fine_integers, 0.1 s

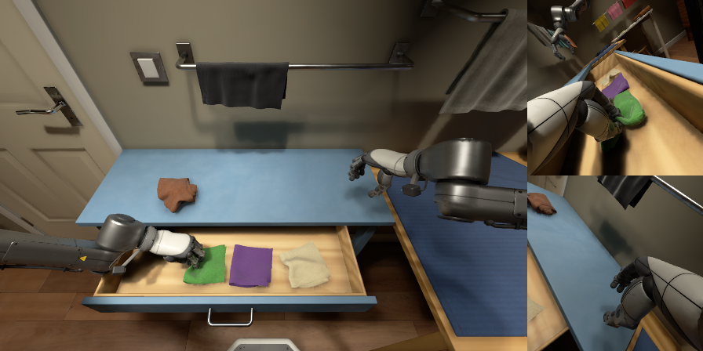R 530 -275 949, 11 6 -99, 88 47 12, 47, tips 13 19 134, 25 83 136, 7 83 135, -11 83 132. L 399 212 732, 0 -26 -97, -1 97 -26, 0, tips 17 -43 134, 26 -57 136, 7 -59 136, -11 -52 132. Base. Head 0 47. Camera 134 0 1411, 68 0 -73, 0 -100 0
52952,-27457,94854,15821,26359,1660,4747,1337,1893,13411,2504,8261,13553,672,8259,13542,-1115,8304,13170,39893,21202,73159,-102,31127,-4128,0,1727,-4273,13396,2564,-5713,13583,660,-5858,13556,-1111,-5199,13157,0,0,0,-6,8205

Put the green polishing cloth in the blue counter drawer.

52966,-27439,94848,15825,26364,1668,4769,1300,1875,13407,2500,8188,13550,668,8296,13538,-1111,8321,13172,39908,21235,73069,-109,31130,-4107,0,1727,-4773,13296,2464,-5413,13483,661,-5660,13456,-1111,-5499,13158,2,15,0,-27,8212
